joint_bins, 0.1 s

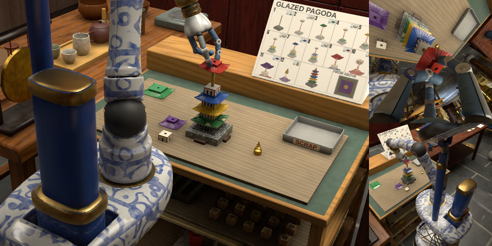R joints -39 22 -34 92 -15 73 102, 509 -8 1082, 0 -45 -89, 0 -89 45, 29, tips 0 16 120, 24 10 150, -23 10 150. Torso joints 523. Base. Camera -944 -722 1777, 76 42 -50, 50 -87 4

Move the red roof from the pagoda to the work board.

128 127 128 126 128 131 127 25 128 128 128 128 128 128 128 128 128 128 128 128 128
